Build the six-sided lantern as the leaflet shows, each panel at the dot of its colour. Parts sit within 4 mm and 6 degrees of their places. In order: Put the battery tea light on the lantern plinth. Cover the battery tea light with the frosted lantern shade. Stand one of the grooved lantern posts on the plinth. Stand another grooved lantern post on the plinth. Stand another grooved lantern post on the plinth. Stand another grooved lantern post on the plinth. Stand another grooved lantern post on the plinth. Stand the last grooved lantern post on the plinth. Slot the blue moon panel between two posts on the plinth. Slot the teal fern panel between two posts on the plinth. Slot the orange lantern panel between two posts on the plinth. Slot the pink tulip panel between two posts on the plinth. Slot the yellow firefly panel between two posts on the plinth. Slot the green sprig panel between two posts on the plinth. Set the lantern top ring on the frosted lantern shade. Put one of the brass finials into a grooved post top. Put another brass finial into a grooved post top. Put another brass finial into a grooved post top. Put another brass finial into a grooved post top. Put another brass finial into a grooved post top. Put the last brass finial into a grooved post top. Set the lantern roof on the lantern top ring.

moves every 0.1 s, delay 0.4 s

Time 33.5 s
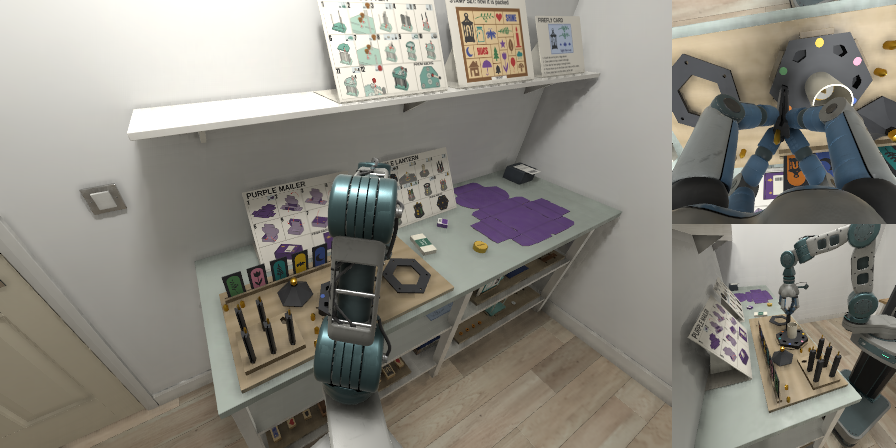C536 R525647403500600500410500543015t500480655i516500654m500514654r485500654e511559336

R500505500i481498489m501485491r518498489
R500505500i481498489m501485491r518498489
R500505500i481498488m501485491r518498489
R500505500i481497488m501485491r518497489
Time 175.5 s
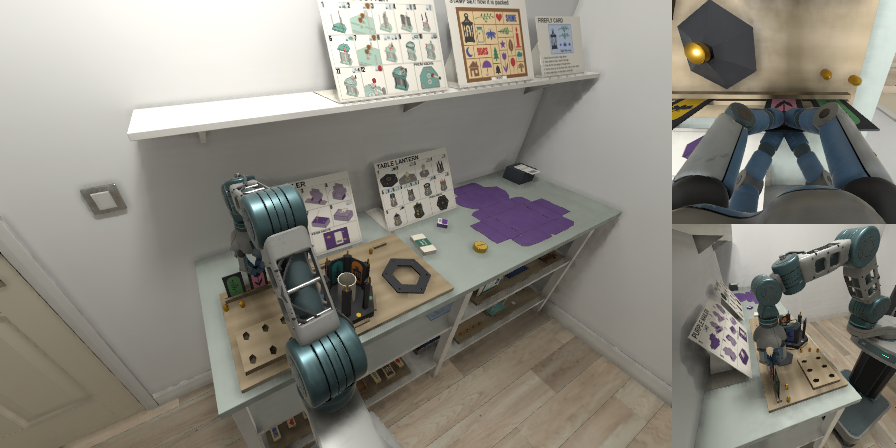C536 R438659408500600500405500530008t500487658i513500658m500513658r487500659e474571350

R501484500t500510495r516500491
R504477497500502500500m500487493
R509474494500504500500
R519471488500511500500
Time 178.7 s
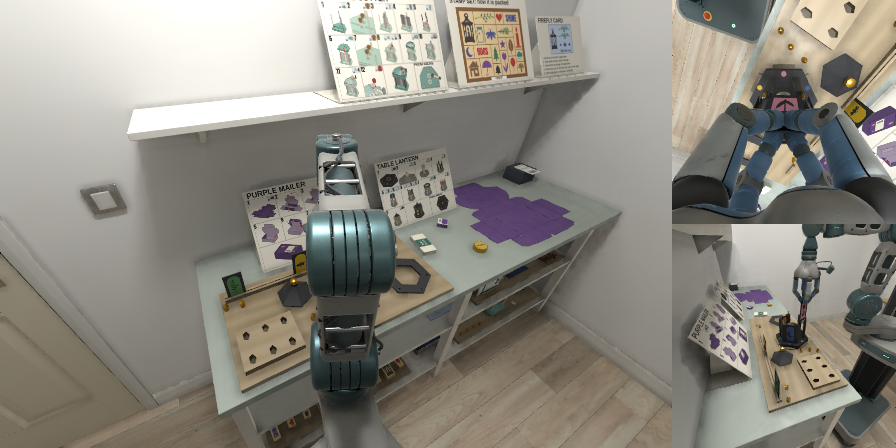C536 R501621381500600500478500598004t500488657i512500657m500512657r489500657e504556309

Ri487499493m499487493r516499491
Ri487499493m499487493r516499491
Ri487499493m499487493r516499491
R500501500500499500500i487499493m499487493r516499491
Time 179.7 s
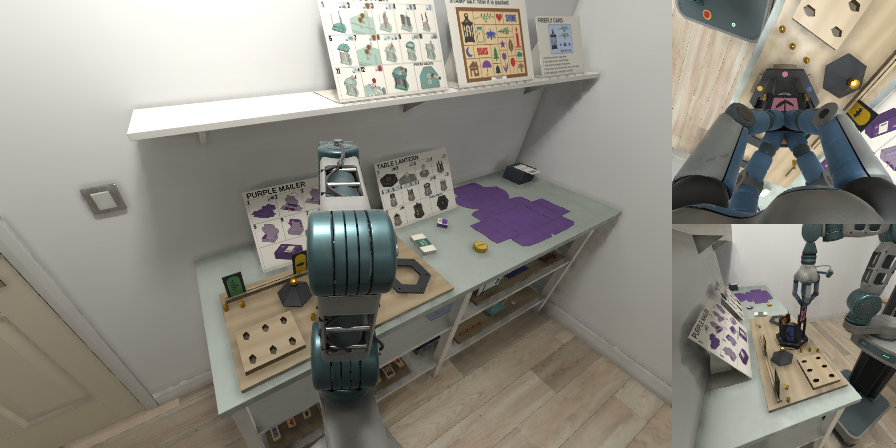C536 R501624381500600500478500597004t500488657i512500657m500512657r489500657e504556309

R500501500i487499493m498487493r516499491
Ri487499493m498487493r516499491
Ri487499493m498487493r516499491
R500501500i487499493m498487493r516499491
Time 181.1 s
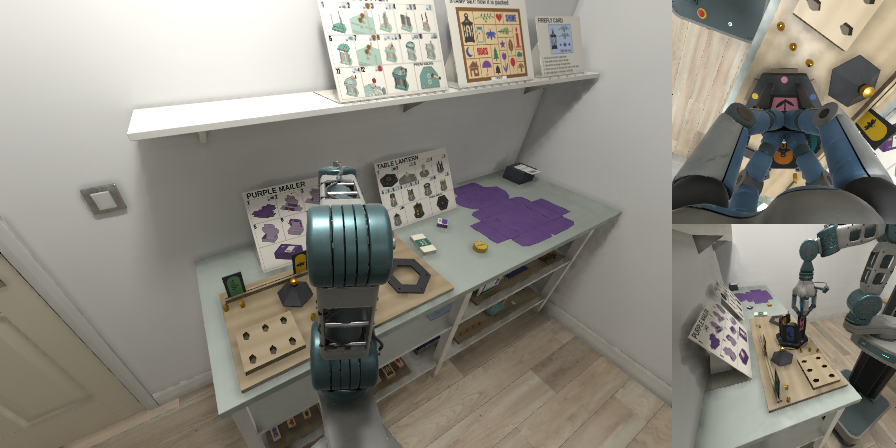C536 R501640382500600500478500598004t500488657i512500657m500512657r489500657e504556313

R500506500i487499493m498487493r516499491
Ri487499493m498487493r516499491
Ri487499493m498487493r516499491
Ri487499493m498487493r516499491
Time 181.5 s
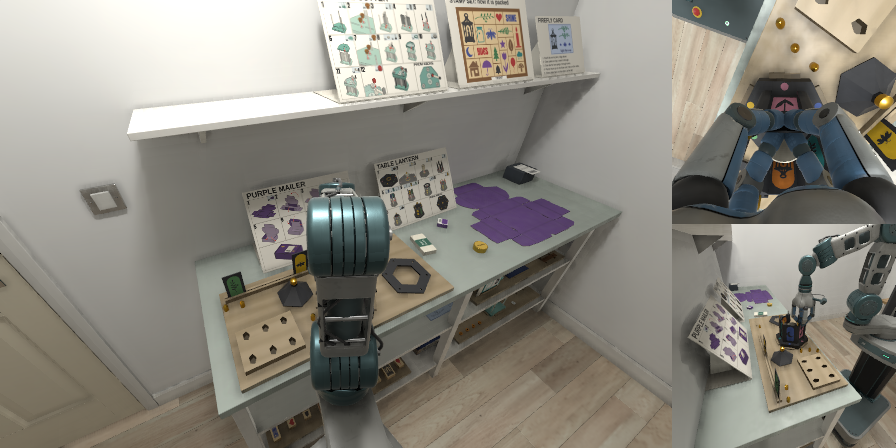C536 R501651382500600500478500598004t500488657i512500657m500512657r489500657e504556316

Rt500507496i490499495m498490495r512499494
Rt500502499i497500498m499497498r504500498
R500500500t500499500i501500500m500501500r499500500
Rt500497500i503500500m500503500r497500500
R500498500t500495500i505500500m500505500r495500500
R500491500t500490500i510500500m500510500r489500500
R500482500500499500500t500491500i509500500m500509500r490500499
R497475503500498500500t500495500i505500500m500505500r494500499
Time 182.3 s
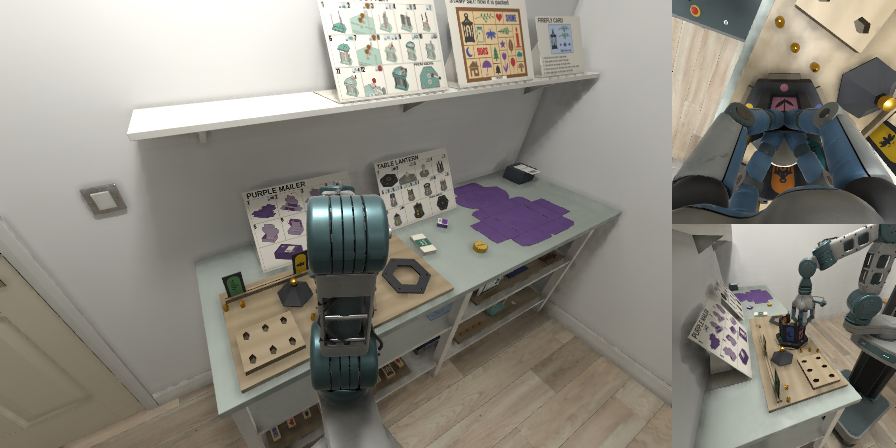C536 R501652382500600500478500598006t500487657i513500657m500513657r488500658e503556317

R493474507500495500500t500499500r498500500
R485480515500489500500
R478487523500483500500
R471494532499477500500r501500500
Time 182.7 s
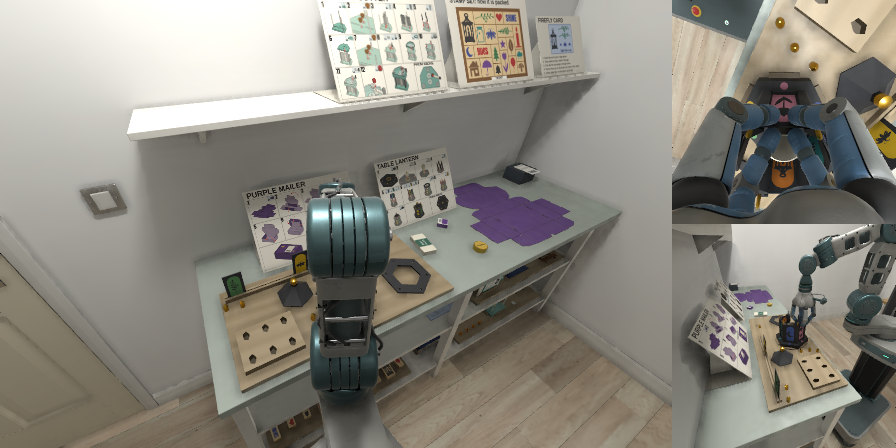C536 R501647382500600500477500597025t500478657i522500657m500522657r478500657e504556315

R468499539500473500500
R469503543500471500500
R471505544501471500500
R472508544501471501500
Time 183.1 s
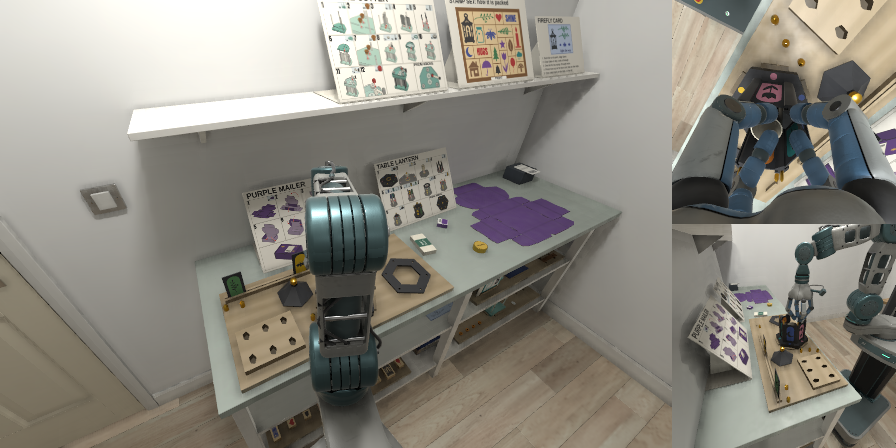C536 R495640388500600500463500593026t500477657i522500657m500522657r477500657e503556319

R473511544501471501500
R477518540501473501500
R481524533501476501500
R488528522501484500500
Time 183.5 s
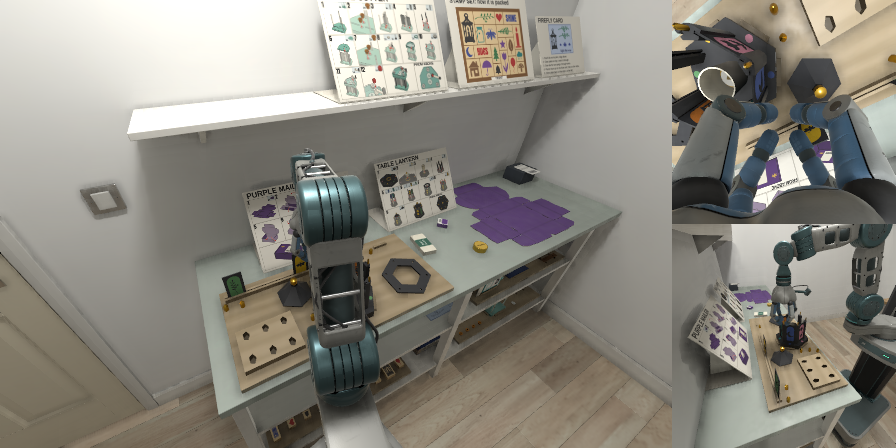C536 R483640405501600499429501570026t500478657i522500657m500522657r478500657e498559337

R493529512501492500500
R497525505
R500519501501499501500
R501510500
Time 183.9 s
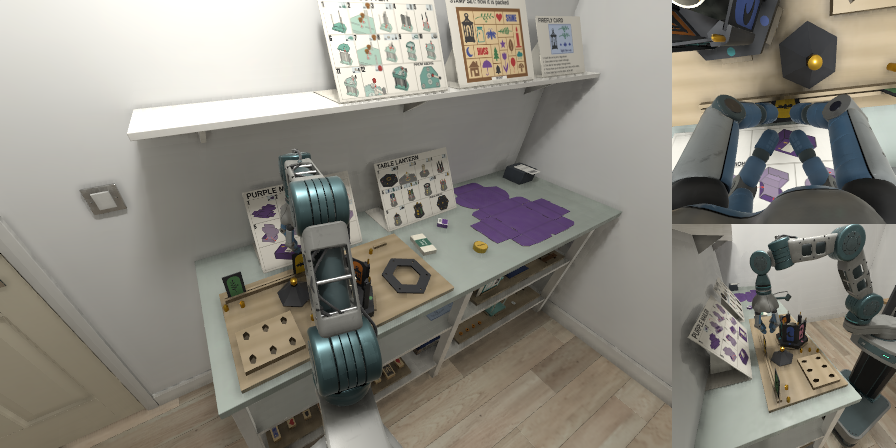C536 R473647422500600499407501538026t500478657i522500657m500522657r478500657e493569354

R501504500
hold
hold
Rt500504500i496500500m500496500r505500500
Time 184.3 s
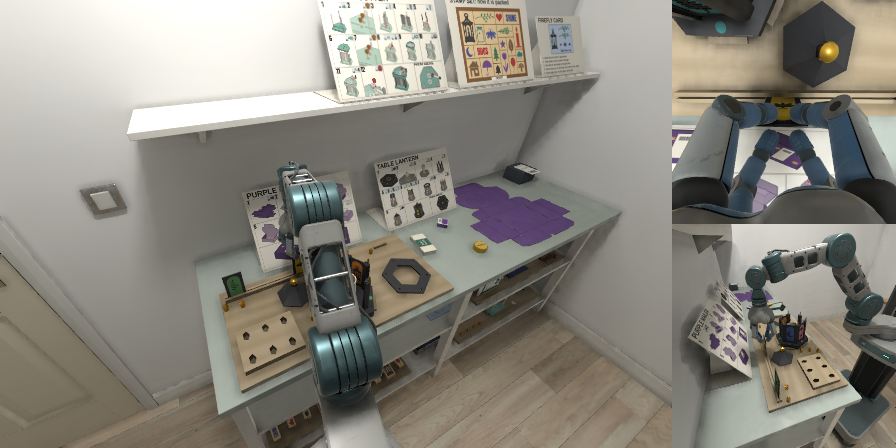C536 R471658425500600499405500530026t500478657i522500657m500522657r478500657e491573359

hold
Rt500504500
Rt500505500i496500500m500496500r505500500
Ri496500500m500496500r505500500
Rt500505500r505500500
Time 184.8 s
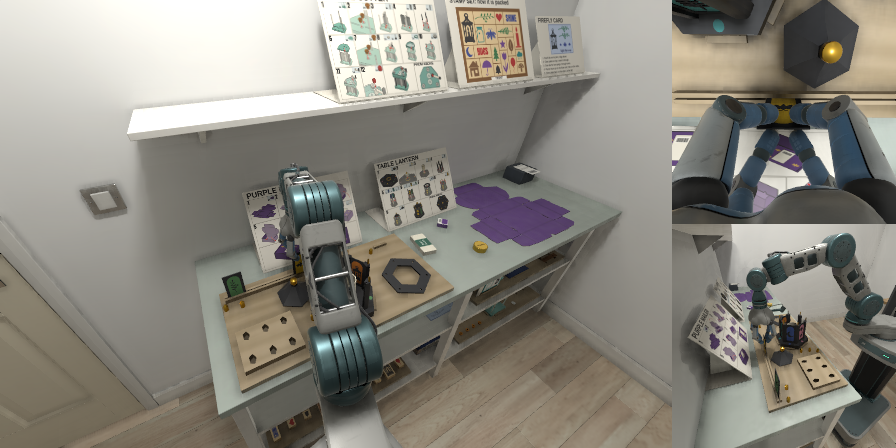C536 R471659425500600500405500530023t500479657i521500657m500521657r480500657e491573359

Rt500505500i496500500m500496500r505500500
Rt500505500i496500500m500496500r505500500
Rt500499500i496500501r500500499
Ri498500500m500501500r499500499
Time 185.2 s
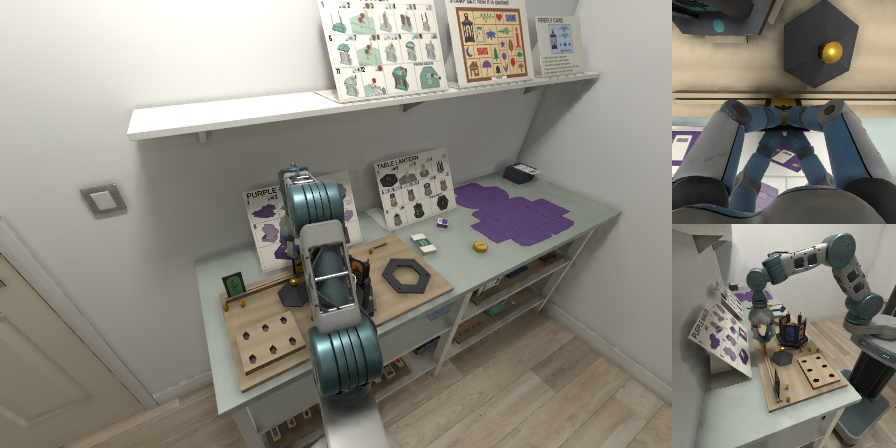C536 R471659425500600500405500530013t500485657i516500657m500516657r485500657e491573359

Rt500505497i495500497m500495497r508500496
Rt500510496i491500494m500490495r514500494
R500499500t500512494i486500491m500485492r518500491
R500492500t500511495
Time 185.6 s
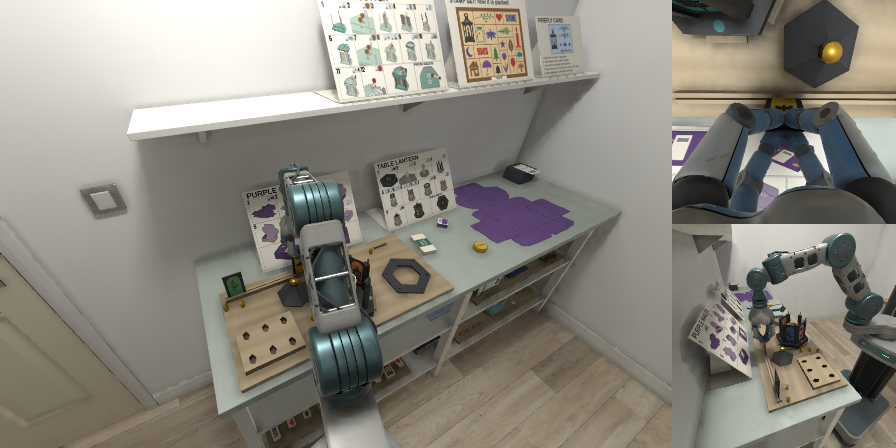C536 R471659425500600500405500530008t500486658i513500658m500514658r487500658e491573359

R501483499
R504477497i487500493
R510473494
R520471488
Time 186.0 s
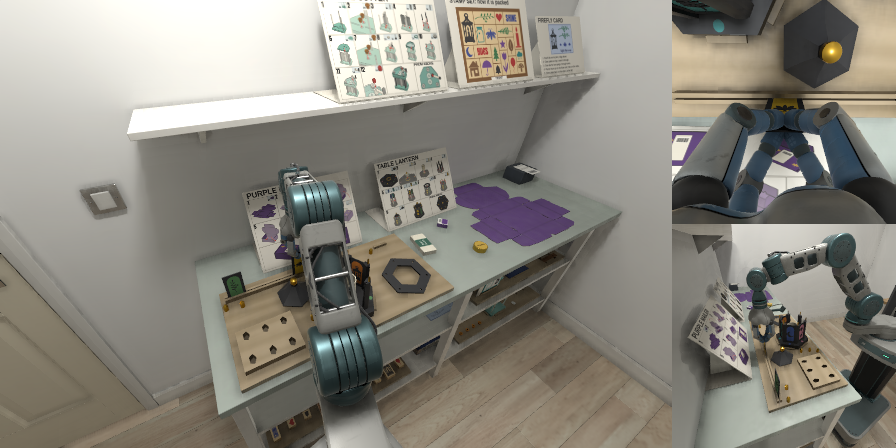C536 R471658425500600500405500530005t500488657i512500656m500512656r489500657e491573359

R529469483
R533466481
R534464482
R532462483
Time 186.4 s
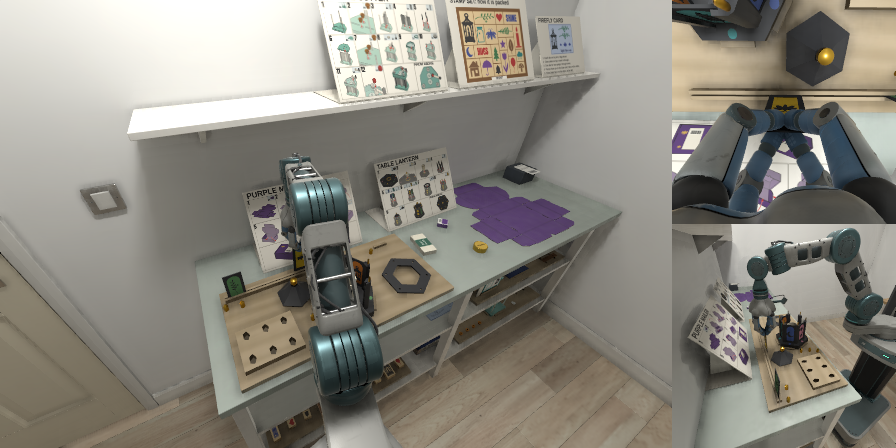C536 R474648423500600500405500530004t500489657i512500656m500512656r489500657e493570356

R530460483
R528459483
R527459483
R527459481
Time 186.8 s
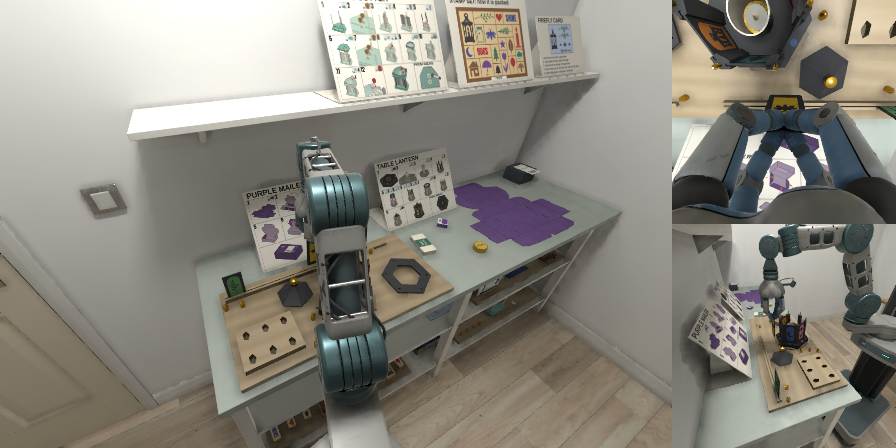C536 R489631415500600501405499530004t500489657i512500656m500512656r489500657e502562343

R526460478i488500493m501488493r517500490
R525464474
R524470471
R522482469
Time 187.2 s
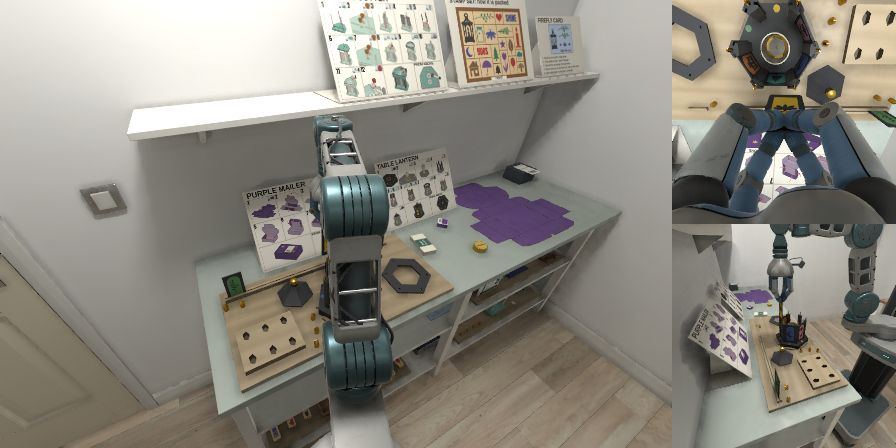C536 R501614407500600501405500530004t500489657i512500656m500512656r489500657e508558335

R518494468
R514509468
R512521470e508500466
R509531476i489501494m501488493r517501490
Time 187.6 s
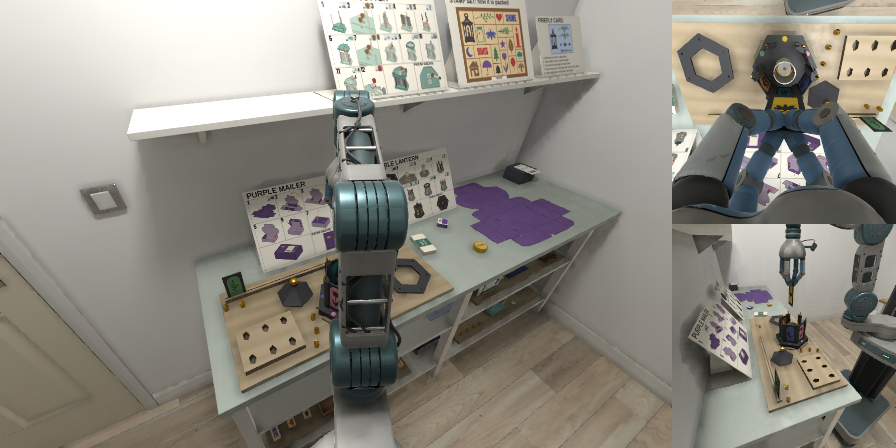C536 R511602395500600501405499530004t500489657i512500656m500512656r489500657e512556325

R506535483i489501494m501488493r517501490
R503531491i489501494m501488493r517501490
R501521497i489501494m502488493r517501490
R500510500i489501494m502488493r517501490
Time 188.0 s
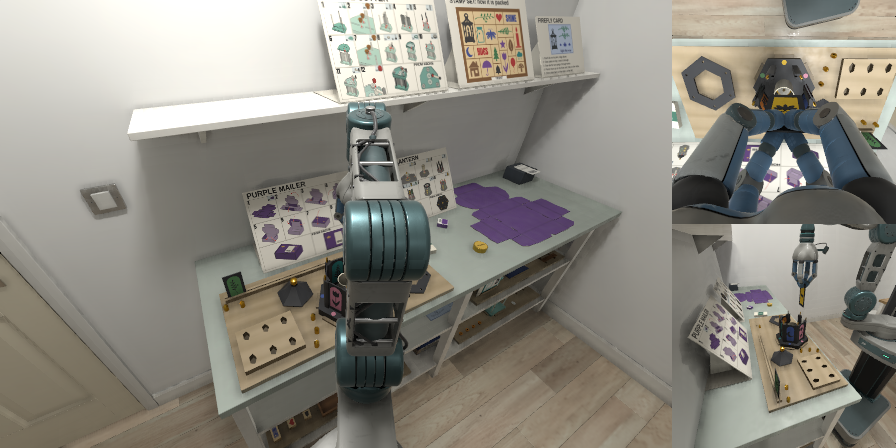C536 R516608384500600500405500530004t500489657i512500656m500512656r489500657e514556314

Ri489501494m502488493r517501490
R499500500t500511494i489501494m502488494r517501490
R500500500i489501494m502488494r517501490
Ri489501494m502488494r517501490
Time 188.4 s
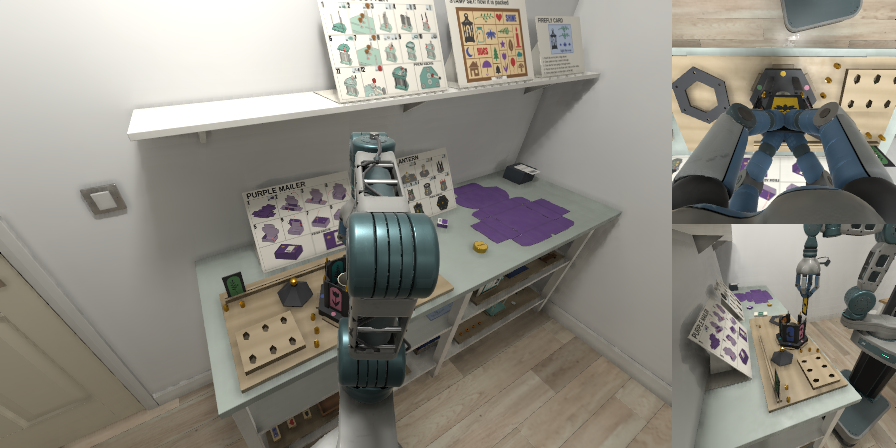C536 R517619380500600500405500530004t500489657i512500656m500512656r489500657e515556308

R501503501i489501494m502488493r517501490
R502507502i489501494m502488493r517501490
R503508503i489501494m502488493r517501489
R503507503i489501495m502488494r517501490
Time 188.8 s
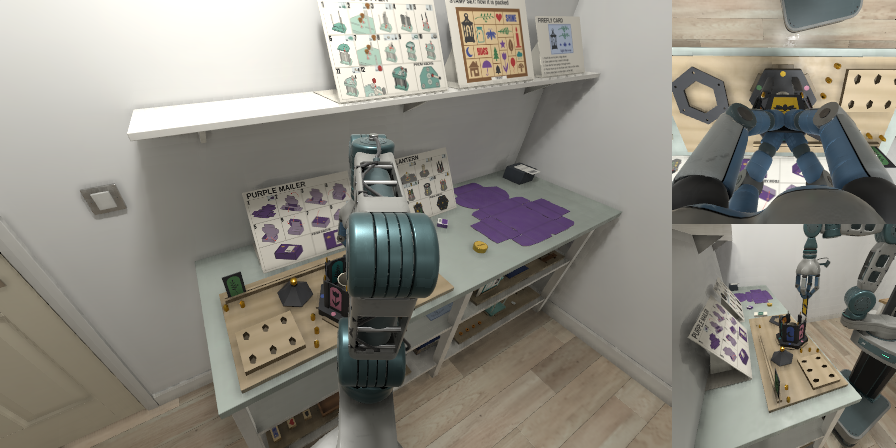C536 R517620380500600500405500530004t500489657i512500656m500512656r489500657e515556308

Ri489501495m502488494r517501490
Ri489501494m502488493r517501490
Ri489501494m502488493r517501490
Rt501511494i489501494m502488493r517501490
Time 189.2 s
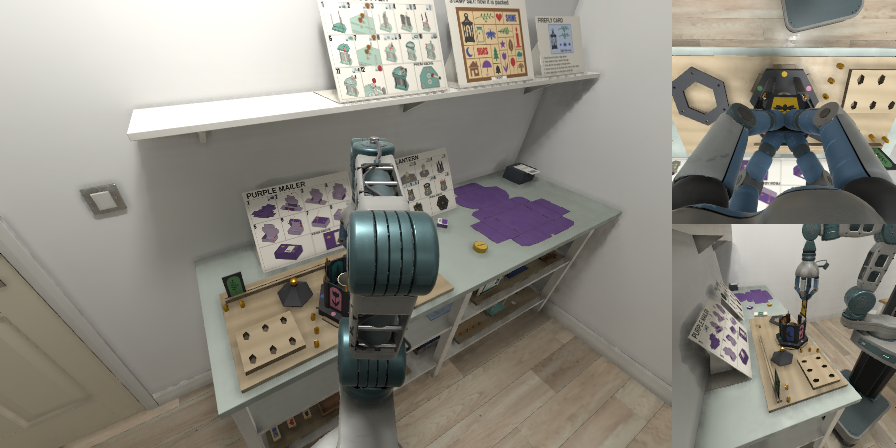C536 R517622381500600500405500530004t500489657i512500656m500512656r489500657e515556309

R499500500t501511494i489501494m502488493r517501490
R498502500t501511494i489501494m502488493r517501490
R497503500t501511494i489501494m502488493r517501490
R498504500t501511494i489501494m503488493r517501490
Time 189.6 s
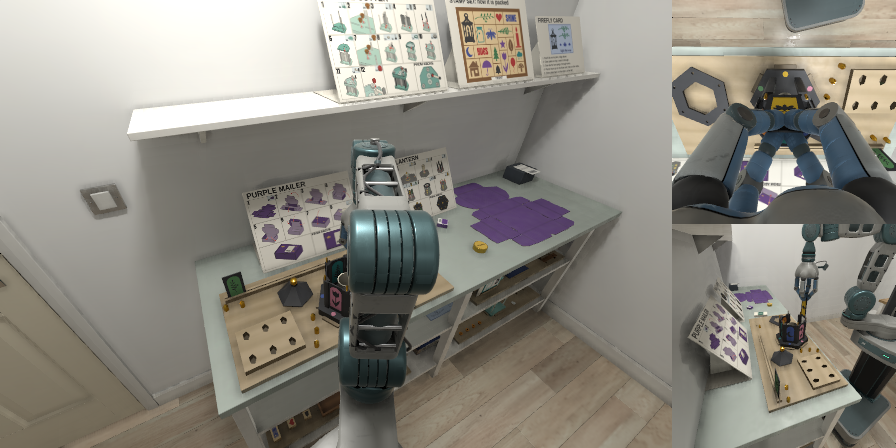C536 R518623381500600500405500530004t500489657i512500657m500512656r489500657e515556309

R500504500t501511494i489501494m503488493r517501490
R500505500t501511494i489501494m503488493r517501490
R500500500t501510494i489501494m503488493r517501490
Rt501510494i489501494m503488493r517501490
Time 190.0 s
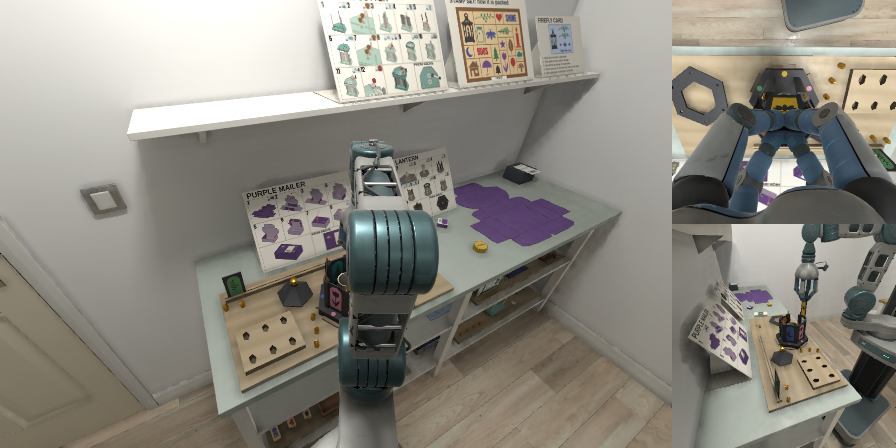C536 R517624381500600500405500530004t500489657i512500657m500512656r489500657e515556309

Rt501510494i489501494m503488493r517501490
Rt501511495i489501494m503488494r517501490
Rt501511495i489501494m503488494r517501490
Rt501511495i489501494m503488494r517501490
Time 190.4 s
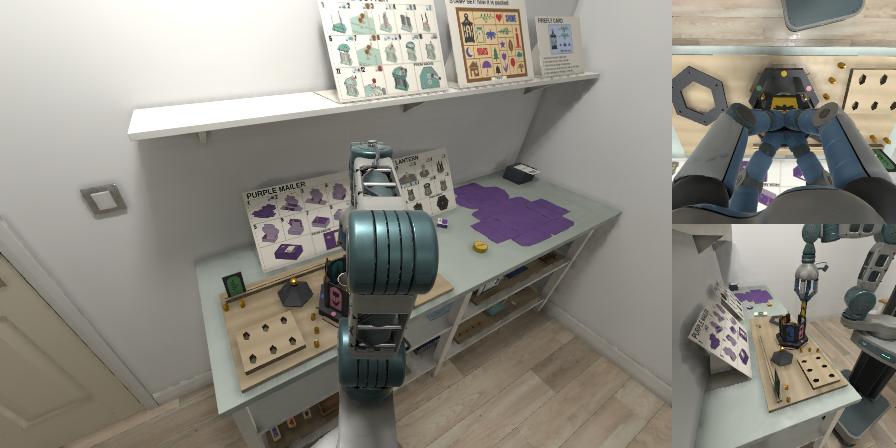C536 R517624381500600500405500530004t500489657i512500657m500512656r489500657e515556309

R500499500t501511494i489501494m503488493r517501490
R500497500t501511494i489501494m503488493r517501490
R500496500t501511494i489501494m503488493r517501490
R500497500t501511494i489501494m503488493r517501490
Rt501511494i489501494m503488493r517501490
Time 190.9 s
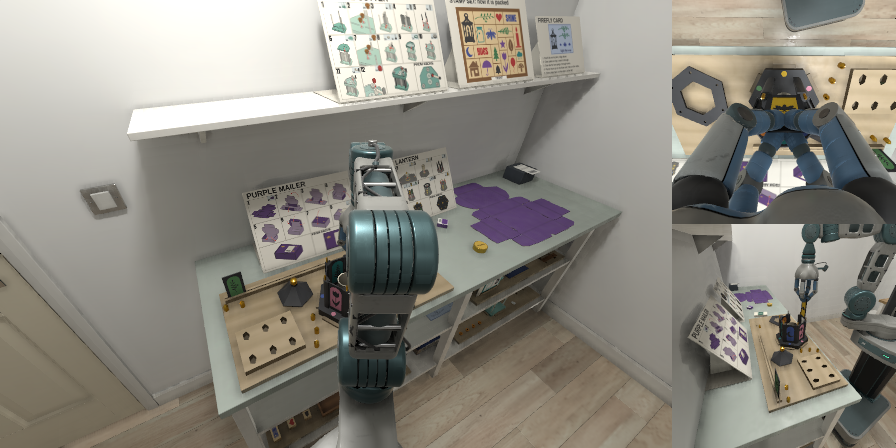C536 R517624381500600500405500530004t500489657i512500657m500512656r489500657e515556309

Rt501511494i489502494m503488493r517501490
Rt501511494i489502494m503488493r517501490
Rt501511494i489502494m503488493r517501490
R501502500t501511494i489502494m503488493r517502490
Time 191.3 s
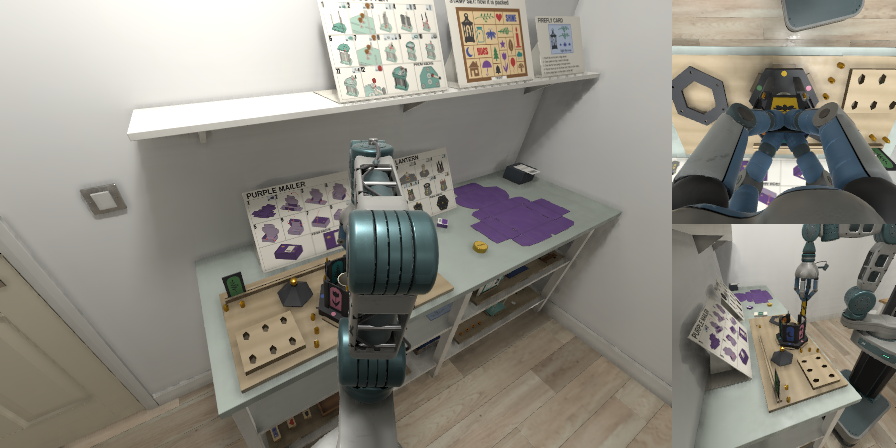C536 R517623381500600500405500530004t500489657i512500657m500512656r489500657e515556309

R502504499t501511494i489502494m503488493r517502490
R501505499t501511494i489502494m503488494r517502490
R500504500t501511494i489502494m503488494r517502490
R500504500t501511494i489502494m503488493r517502490
R500504500t501511494i489502494m503488493r517502490
Rt501511494i489502494m503488493r517502490
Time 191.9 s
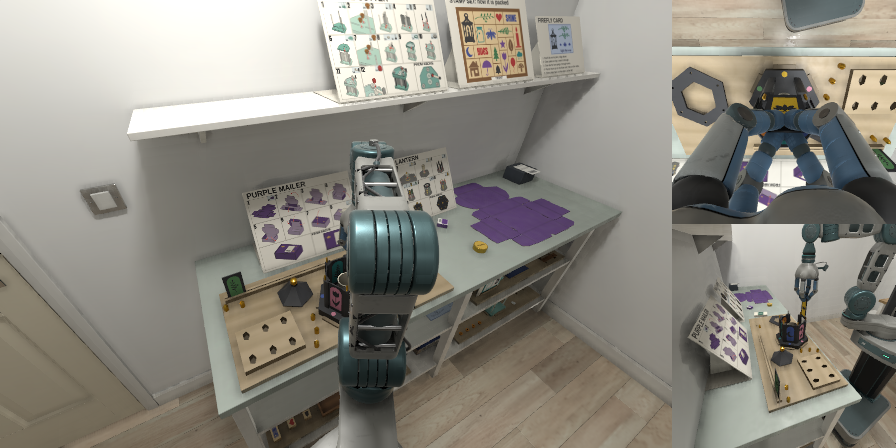C536 R517624381500600500405500530004t500489657i512500657m500512656r489500657e515556309

Rt501511494i489502494m503488493r517502490
Rt501511494i489502494m503488493r517502490
Rt501511494i489502494m503488493r517502490
R500504500t501511494i489502494m504488493r517502490
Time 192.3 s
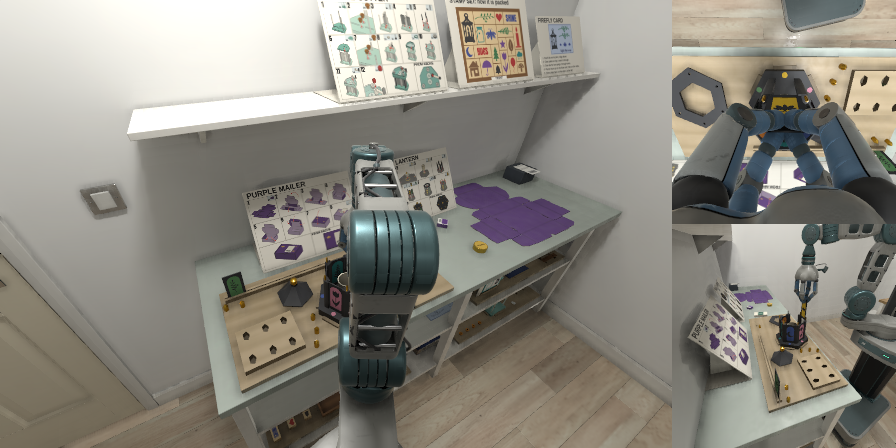C536 R517626381500600500405500530004t500489657i512500657m500512656r489500657e515556309

R500513500t501511494i489502494m504488493r517502490
R500522500t501511494i489502494m504488493r517502490
R500528500t501511494i489502494m504488493r517502490
R499531499t501511494i489502494m504488493r517502490
R499532499t501511494i489502494m504488494r517502490
R500531500t501511494i489502494m504488494r517502490
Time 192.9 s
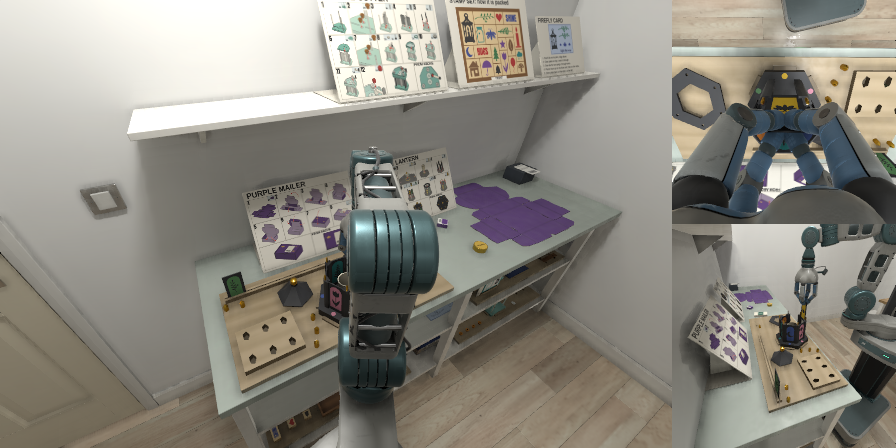C536 R517629381500600500405500530004t500489657i512500657m500512656r489500657e515556309

R500529500t501511494i489502494m504488493r517502490
R500524500t501511494i489502494m504488493r517502490
R500517499t501511494i489502494m504488493r517502490
R500510499t501511494i489502494m504488493r517502490
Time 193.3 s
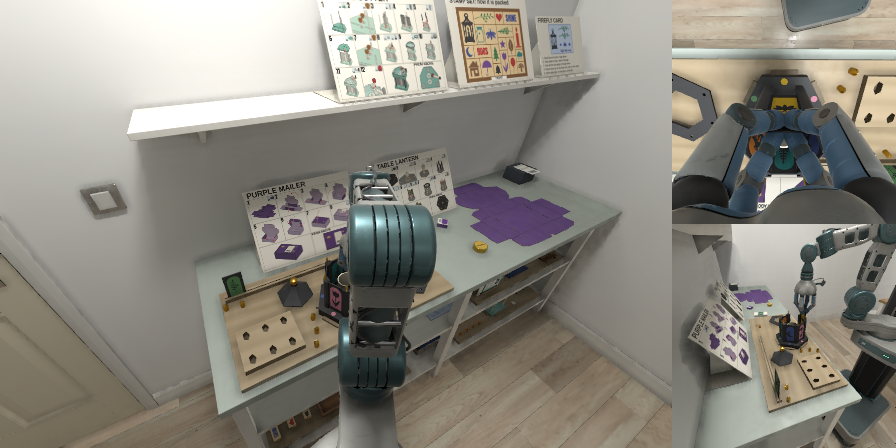C536 R517643381500600499405500530004t500489657i512500657m500512656r489500657e515556312

R500504500t501511494i489502494m504488493r517502490
R500501500t501511494i489502494m504488493r517502490
Rt501511494i489502494m504488493r517502490
Rt501511494i489502494m504488494r517502490
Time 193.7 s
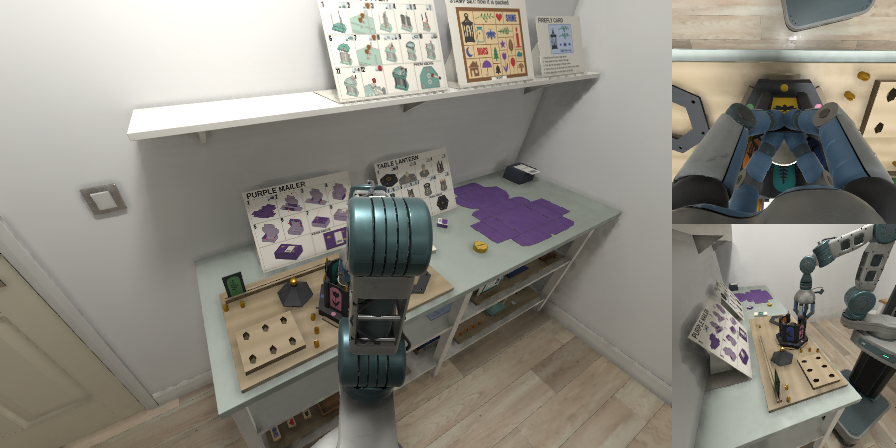C536 R517652381500600500405500530004t500489657i512500657m500512656r489500657e515556316

Rt501507497i493501497m503493497r510501495
R500501500t500501499i499500499m500499499r502500499
Rt500498500i502500500m500502500r498500500
Rt500496500i504500500m500504500r496500500
R500497500t500492500i508500500m500508500r491500500
R500487500t500490500i510500500m500511500r489500500
R498478501i507500501m500507501
R492472503t500497500m500503501r496500500
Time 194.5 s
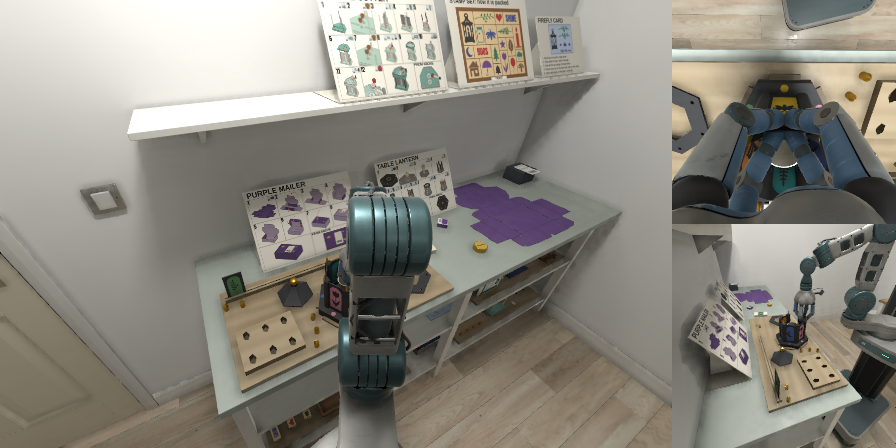C536 R517652381500600500405500530008t500487657i514500657m500514656r487500657e515556316

R482472506r499500500
R468475510r501500500
R456481512i499500500
R449490513
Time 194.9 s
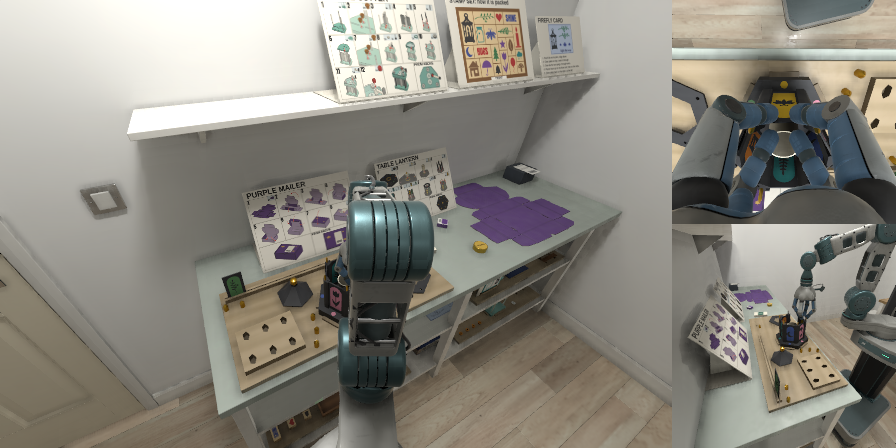C536 R516646381500600500405500530026t500477657i522500657m500523657r477500657e515556314

R446497512
R445502512
R445506511
R446508510
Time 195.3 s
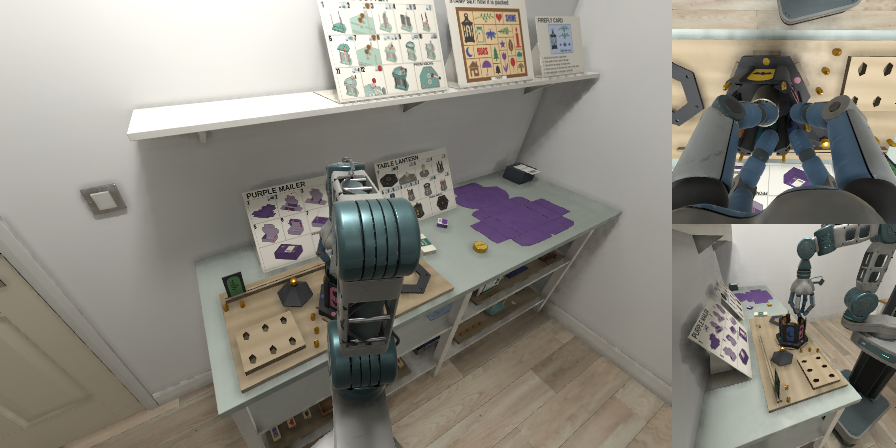C536 R502636386500600500405500530025t500478657i522500658m500522657r478500657e511556315

R446509509
R446510509
R446511509
R446511509501501500500
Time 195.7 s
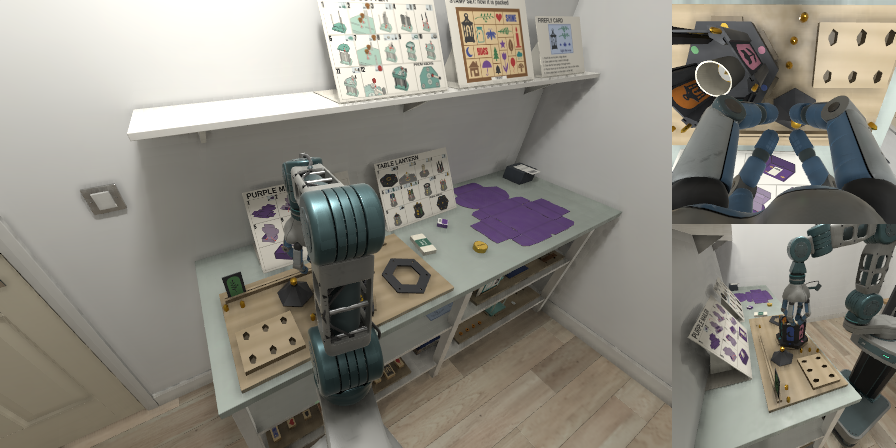C536 R479638391500600499405501530025t500478657i522500658m500522657r478500657e502556323

R447511508
R446511508
R447512508
R449514508
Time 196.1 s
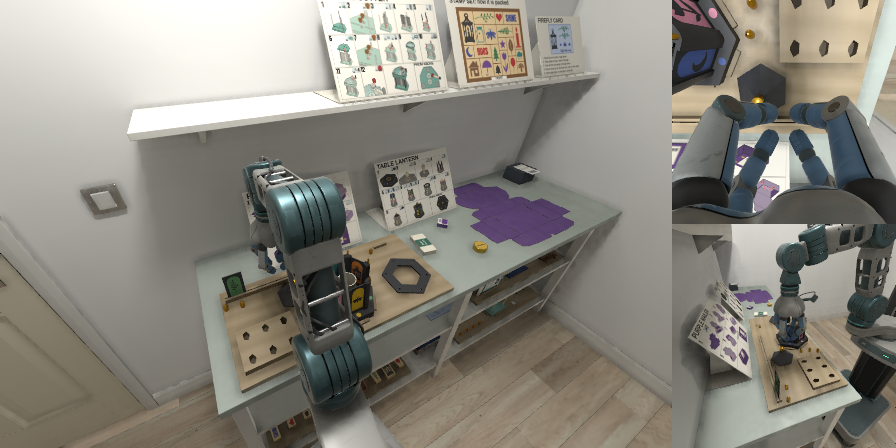C536 R456642395500600499405501531025t500478657i522500658m500522657r478500657e490559332

R456517507
R470520505
R484522503
R495521502
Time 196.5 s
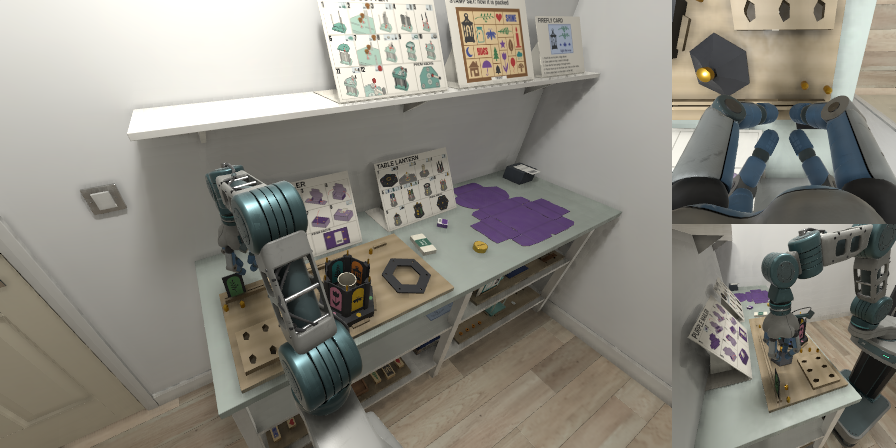C536 R430648399501600500405501531025t500478657i522500658m500522657r478500657e471567342

R499516501
R501508500
R501502500
hold
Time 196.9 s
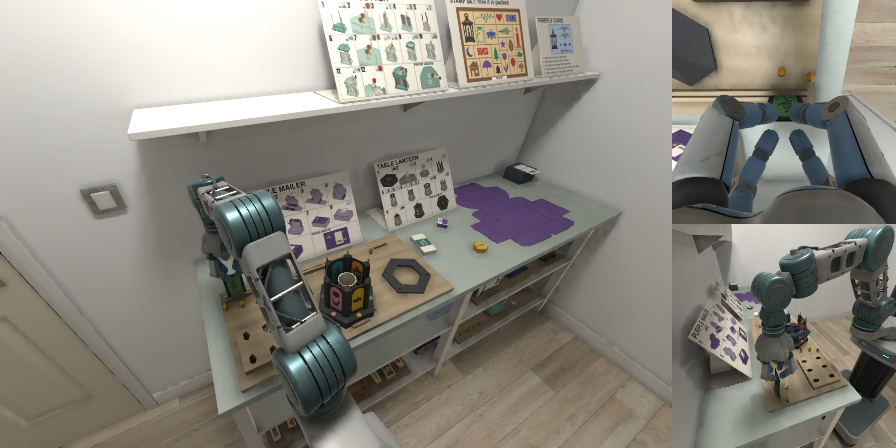C536 R422656400501600500405501531025t500478657i522500658m500522657r478500657e464572345

hold
Rt500504500i494500500m500495500r505500500
hold
Rt500505500i494500500m500495500r505500500
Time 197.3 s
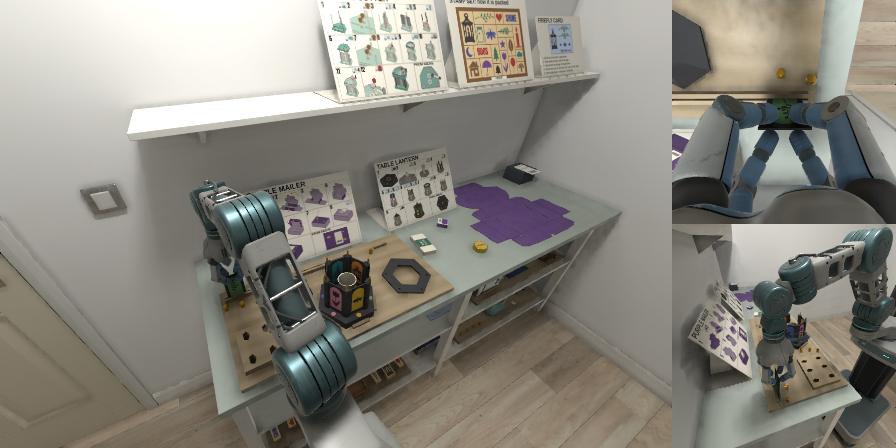C536 R422659400500600500405500531025t500478657i522500658m500522657r478500657e464573346

Rt500505500i494500500m500495500r505500500
Rt500505500i494500500m500495500r505500500
Rt500505500i494500500m500495500r505500500
Rt500505500i494500500m500495500r505500500
Rt500505500i499500499m500500499r501500500
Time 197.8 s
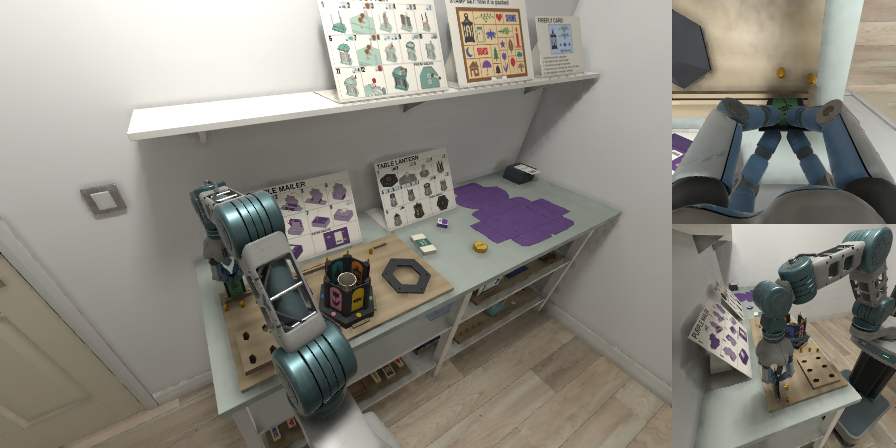C536 R422659400500600500405500531016t500482657i516500658m500518658r482500657e464573346

Rt500502498i494500496m500495497r505500497
Rt500505496i488500493m500489494r511500494
Rt500508494i482500490m500483491r516500491
Rt500509495
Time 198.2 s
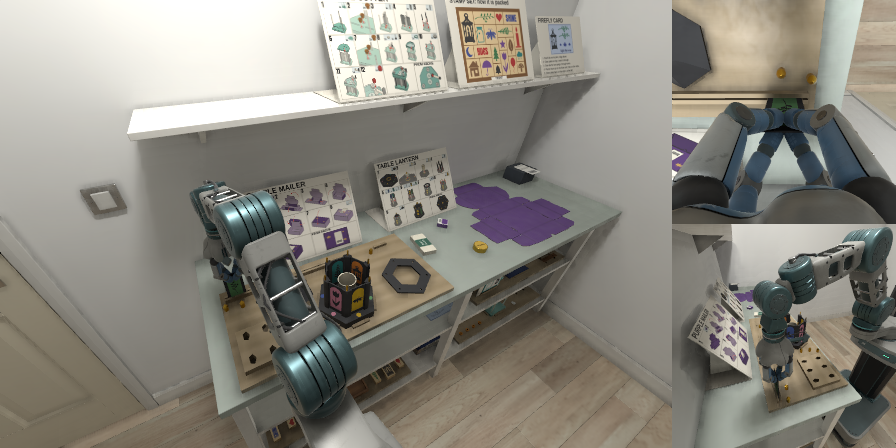C536 R422659400500600500405500531008t500487658i512500659m500514659r486500658e464573346

R500497500
R500488500i484500491
R502480499
R507476498500499500500
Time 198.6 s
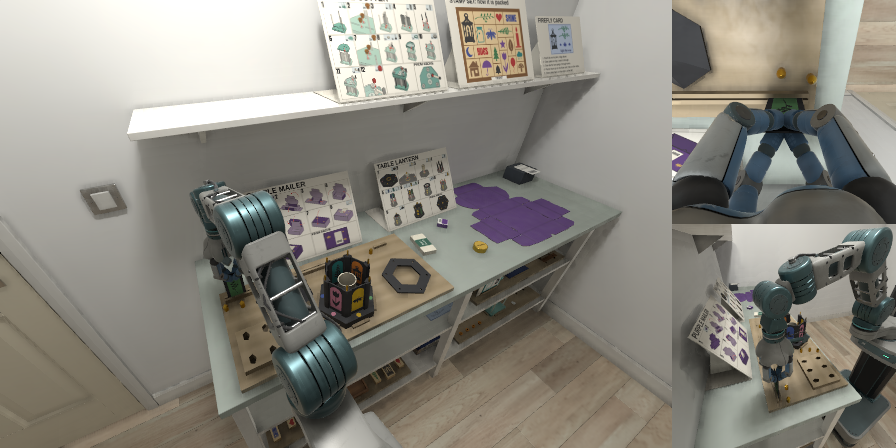C536 R422659400500600500405500531005t500488656i511500658m500512657r488500657e464573346

R517475498500496500500
R532476497500490500500
R543477497499485500500
R549478497499482500500
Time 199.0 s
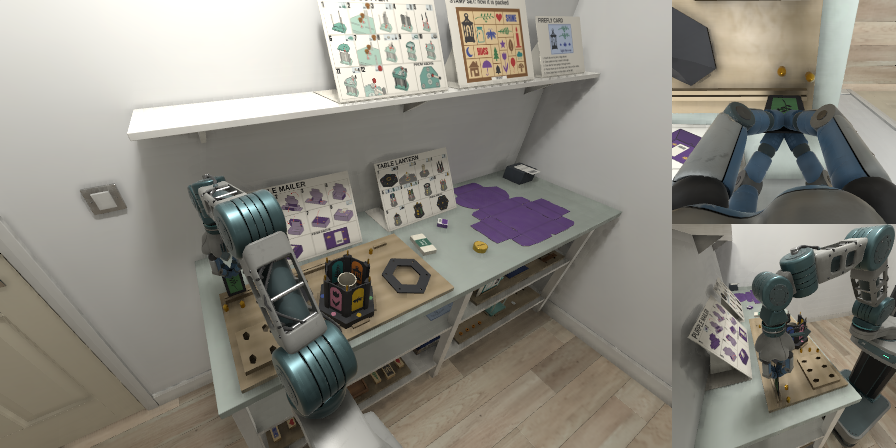C536 R422653400500600500405500531005t500488656i511500658m500512657r488500657e465571345

R551479499499481500500
R551478500500480500500
R550477501500479499500
R550476501499479499500
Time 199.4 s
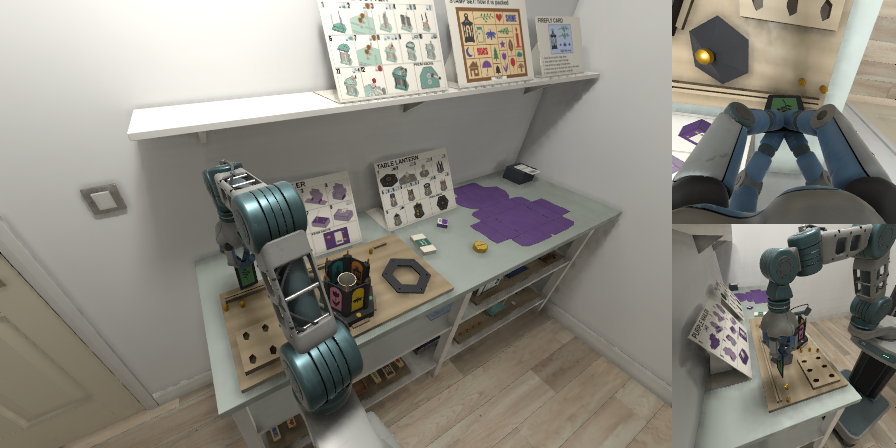C536 R436643399500600500401500515005t500488656i511500658m500512657r488500657e474565341

R550476501499480499500
R550476502500480500500
R549476501500480500500
R549476501499480499500
